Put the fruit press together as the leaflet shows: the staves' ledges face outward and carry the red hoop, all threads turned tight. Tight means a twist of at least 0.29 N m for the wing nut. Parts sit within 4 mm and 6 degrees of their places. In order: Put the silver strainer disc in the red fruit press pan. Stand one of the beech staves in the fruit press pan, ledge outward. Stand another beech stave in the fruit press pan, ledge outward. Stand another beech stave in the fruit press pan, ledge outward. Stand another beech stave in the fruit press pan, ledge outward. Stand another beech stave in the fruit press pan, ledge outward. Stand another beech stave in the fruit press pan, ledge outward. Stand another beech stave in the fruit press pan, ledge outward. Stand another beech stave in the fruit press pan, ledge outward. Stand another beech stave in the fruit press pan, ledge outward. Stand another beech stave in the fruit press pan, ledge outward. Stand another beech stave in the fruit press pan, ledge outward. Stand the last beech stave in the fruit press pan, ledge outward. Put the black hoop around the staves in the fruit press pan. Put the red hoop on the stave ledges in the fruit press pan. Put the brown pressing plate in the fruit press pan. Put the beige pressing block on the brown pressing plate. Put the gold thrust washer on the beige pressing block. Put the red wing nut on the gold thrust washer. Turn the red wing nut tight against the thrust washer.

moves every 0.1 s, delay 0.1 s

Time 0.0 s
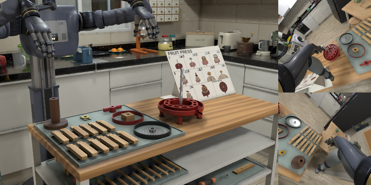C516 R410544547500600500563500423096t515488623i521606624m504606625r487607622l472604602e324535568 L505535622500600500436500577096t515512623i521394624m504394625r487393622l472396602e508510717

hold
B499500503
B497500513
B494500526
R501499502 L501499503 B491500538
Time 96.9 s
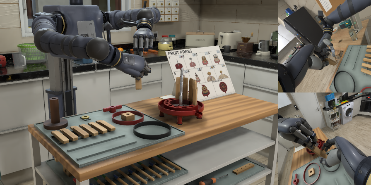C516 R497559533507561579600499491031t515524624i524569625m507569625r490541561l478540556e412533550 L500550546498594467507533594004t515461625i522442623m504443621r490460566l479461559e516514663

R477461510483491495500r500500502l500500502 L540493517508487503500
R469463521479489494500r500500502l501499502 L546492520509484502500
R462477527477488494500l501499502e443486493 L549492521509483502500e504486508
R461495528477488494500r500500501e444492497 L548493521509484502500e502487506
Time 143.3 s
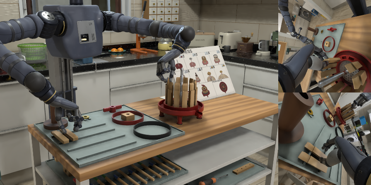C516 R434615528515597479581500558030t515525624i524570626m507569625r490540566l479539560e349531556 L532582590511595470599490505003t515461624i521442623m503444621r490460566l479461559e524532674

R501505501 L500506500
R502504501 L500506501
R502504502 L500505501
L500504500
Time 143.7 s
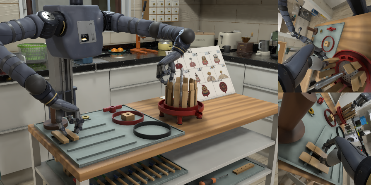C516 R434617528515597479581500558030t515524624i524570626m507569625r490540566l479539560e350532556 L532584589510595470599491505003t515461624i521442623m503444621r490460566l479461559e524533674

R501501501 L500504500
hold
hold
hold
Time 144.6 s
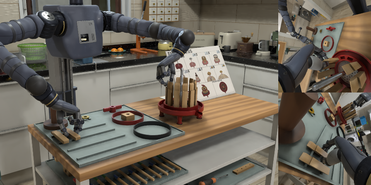C516 R435618529515597479581500558021t515528624i524564626m507565626r490540566l479539560e350532556 L532585590510595470599491505005t515463625i521442623m503444621r490460566l479461559e524534674

Rt500503499i500497499m499499499 Lt500504500i500495501m500495501
Rt501510497i499496498m499498498r500500498l500501498 Lt500510500i501492502m501492503
R500500500t502517495i499495497m499497497r500500497l501500497 Li502493502m502493503
R500499500i499494498m500495498 L500499500i502497501m502496503
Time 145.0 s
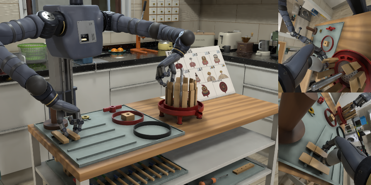C516 R435618529515597479581500558019t515528624i524561626m506562625r490540566l479539559e350532556 L532585590510595470599491505016t515468624i521436624m503438622r490460566l479461559e524534674

R500495500i499492498m500494498r500500497l501500497 L500496500i501500501
R501489501t501513497m500493498r500500497 L500491501m501499501
R503479503501500501500l500500498 L500483501m501499501
R507470507502499502500i498492497r500500497l500500498 L500475501i501500500
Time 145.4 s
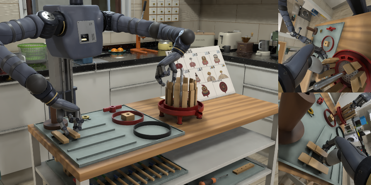C516 R435615529515597479581500558018t515529624i524561626m506562625r490540561l479539555e349531556 L532583590510595470599491505025t515474624i523433625m506433625r490460566l479461559e525532674

R515464515505498505500 L500469500
R524461522508496507500t501514496r500501497l500501498 L500466500e501480498
R530460527509495509500e522501489 L499465500e500478499
R532460529509495510500 L497466501500501499500
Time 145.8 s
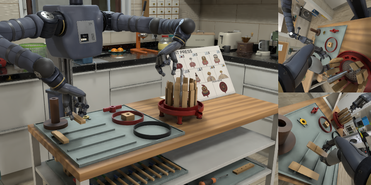C516 R441601535510599486579501561018t515529624i523561625m506562625r490540559l479540554e351530555 L532571590511595470599490505026t515474624i524433625m506433625r490460566l479461559e525526674

R534464531509496510500r500501498l500501498 L490471504501504496500
R536470534510496510500 L482477507502506492500
R539475536510495510500 L473483510502509489500
R541479538510495510500r499502499l500501499e555502490 L468488513502511487500
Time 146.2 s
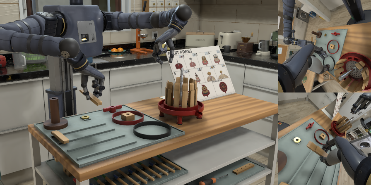C516 R455585549495600501574503567018t515529624i523561625m506562625r490541557l478541551e366531550 L528558591515594470599484499026t515474624i524433625m506433625r490460566l479461559e526519676

R542482539510495510500e556500494 L465490513503511486500e502482507
R542482539510495509500e557500498 L465490513503511486500e500481505
R541483539510495509500 L465489513503511486500e497480500
R541483539509496510500 L465489513503511486500
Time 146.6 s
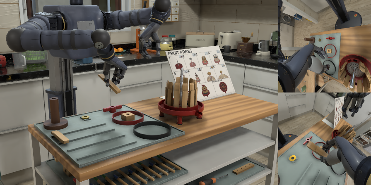C516 R473577566480597515568503573018t515529624i523561625m506562625r490543556l478542551e390532547 L514553597530590470592464483026t515474624i524433625m506433625r490460566l479461559e527512680

R541483539509496510500 L465490513503512486500
R541482539509495509500 L465490514503512486500
R540483538509495509500e557496522 L467491513503511486500
R537485536509496508500e554496525 L470493512503510487500
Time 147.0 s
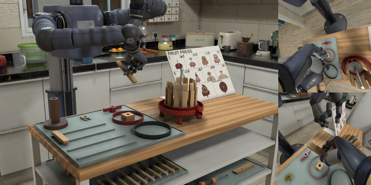C516 R491569583464590526563502578018t515529624i523561625m506562625r490543556l478542551e417532552 L499548602544583466577446466026t515474624i524433625m506433625r490460566l479461559e525504678

R528488528507497506500e539496522 L479499507502508491500
R518493518504498504500 L491505501501505494500
R509497508502499502500 L502511496501502497500
L508515493
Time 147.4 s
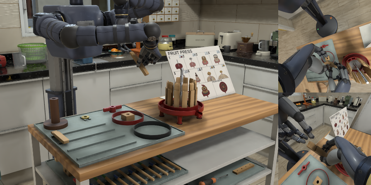C516 R503563596454582533558500581018t515529624i523561625m506562625r490543556l478542551e435530561 L490547605552577463563436456026t515474624i524433625m506433625r490460566l479461559e521499674

L509514492
L507510494e501503500
L503505498
hold
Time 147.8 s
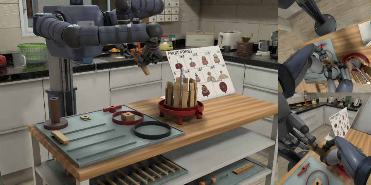C516 R504563596453582533558500581018t515529624i523561625m506562625r490543556l478542551e436530562 L494553602552577463562436455026t515474624i524433625m506433625r490460566l479461559e521502673

L500500501
hold
Lt501494500i498503500m498503500
Lt500495501i498506499m498506498
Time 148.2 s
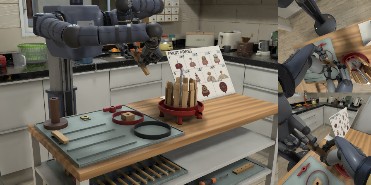C516 R504563596454582533558500581018t515529624i523561625m506562625r490543556l478542551e436530562 L494554603552577463562436455026t515474624i524433625m506433625r490460566l479461559e521502673

Lt500495501m499506498
Lt500493500i499506498m499506497
Lt501491499i499506498m500506497
Lt502491498i499506498m500506497
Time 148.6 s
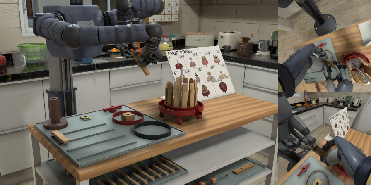C516 R504563596454582533558500581018t515529624i523561625m506562625r490543556l478542551e436530562 L494554603552577463562436455011t515466625i522440624m504440623r490460566l479461559e521502673

Lt502491498i500506498m500505497
L500500500t501489497i500506497m500505497
Lt501488497i500506498m500505498
Lt500488496
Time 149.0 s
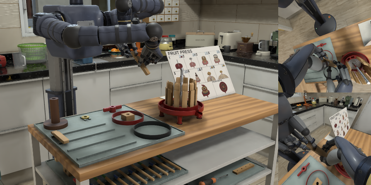C516 R504563596454582533558500581018t515529624i523561625m506562625r490543556l478542551e436530562 L494554602552577463562436455004t516463625i522444622m504444621r490460566l479461559e521502673

Lt500488496
Lt499487496
hold
Rt501511497i500495498m500496498
R500498500t500504499i500498499m500498499 L500499500
R500497500t500499500i500501500m500501500 L500498500
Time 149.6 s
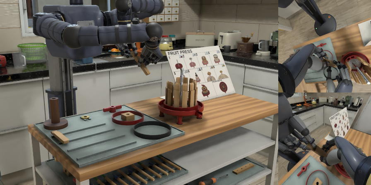C516 R504563596454582533558500581018t515529624i524561625m506562625r490543556l478542551e436530562 L494554602552577463562436455004t515462625i522444623m504443621r490460566l479461559e521502673

R500497500t500498500i499502500m500502500 L500498500
R500497500t500497500i499503500m500503500 L500498500
R501497500t500496500i500504500m500504500
R502496499i500506500m500505500r500498504l500498504
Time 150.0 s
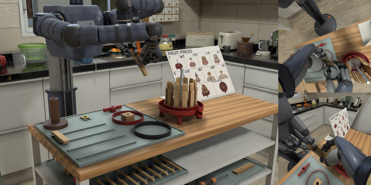C516 R504562596454582533558500581023t514526624i523564625m507565625r490543556l478542551e436530562 L494553602552577463562436455004t515462625i522444623m504444621r490460566l479461559e521501673

R505491495t500499500r500499504l500499503
R507487489499500500500i500503500r500498507l501498506
R503491479497501498500l501499502 L501499501499498500500
R495498470496502495500r500500504l500500502 L502499500498494501500
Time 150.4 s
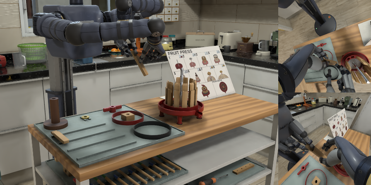C516 R506558592454583533558500581030t514524624i523569625m507569625r490541561l478540555e439528563 L494553602552577463563436456004t515462625i522444623m504444621r490460566l479461559e521501673

R485506459494504493500r500500502l500500502 L504498499496486502500
R478513451492504492500r500500502l500500503e467500479 L505497498494479503500
R475517449491504491500r500500502l501500502e462501479 L507496497493474504500
R474518451491504491500r500500502l501500501e460503481 L510496498492470505500
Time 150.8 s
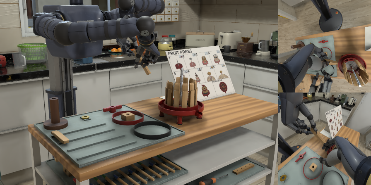C516 R499562573465590526563502578030t514525624i523569625m507569625r490540565l478540558e429527557 L496552602558576471573436477004t515462625i522444623m504444621r490460566l479461559e522501675

R470518455492504492500l501500501e458503482 L511497499491469505500
R465518459492504492500 L511496499491470505500
R461518462491504491500 L511495498491470505500e504495510
R457519463491504491500 L511495498491470504500
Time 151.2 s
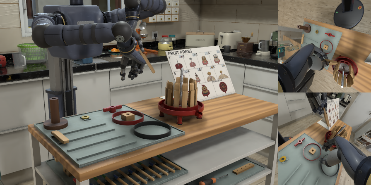C516 R486570554478596516568503573030t514525624i523569625m507569625r490541566l479540559e410529549 L502550602561579489579442521003t515462625i522444623m504444621r490460566l479461559e524501679

R456519464492505491500 L510495498492470504500
R457520465492505491500 L511496498492469505500
R457520466491504492500 L513496499491469505500
R456520468491504492500 L513496499491470504500
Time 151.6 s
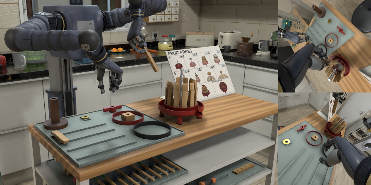C516 R465580536494600502574503567030t514525624i523569625m507569625r490541566l479540559e381532547 L507548602555583509560454566004t515462625i522444623m504444621r490460566l479461559e526499684

R453519474492504492500e447496509 L512496499491470504500e501493508
R449519479492504491500e445492513 L512496499491469505500e501492508
R446519484491504491500 L511497499492469505500
R445519487491504492500 L512498500492470504500
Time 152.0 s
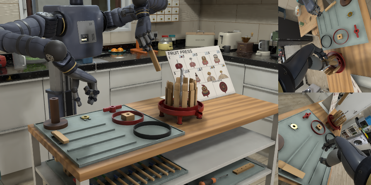C516 R446588526505599491578502563030t514525624i523569625m507569625r490541566l479540559e363531550 L511547601543588519530466589004t515462625i522444623m504444621r490460566l479461559e527497687

R452520489493504493500 L513499500492470503500
R462522492494503494500 L513499500491469504500
R477525495496502496500 L513499500491469504500
R489528497 L513499500492469504500e498494501
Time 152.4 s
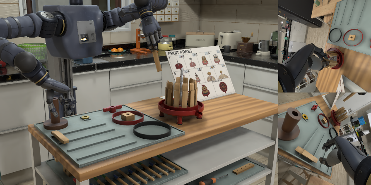C516 R427597522514597479581500559030t514525624i523569625m507569625r490541566l479540559e344525559 L516547601527593524488479597004t515462625i522444623m504444621r490460566l479461559e528496689

R497526499 L513499499492469504500e497493500
R500523500 L513499499492470504500
R500515500 L513499501492470504500
R500507501 L513499501492469504500
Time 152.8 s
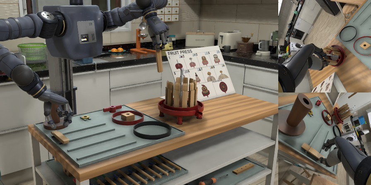C516 R426608521515597479581500558030t514525624i523569625m507569625r490541566l479540559e345527558 L521547601510597521446487583004t515462625i522444623m504444621r490460566l479461559e527495689

L512500502492469504500
L511502501492471504500e498498496
L511510500494476503500
L510519500496482502500
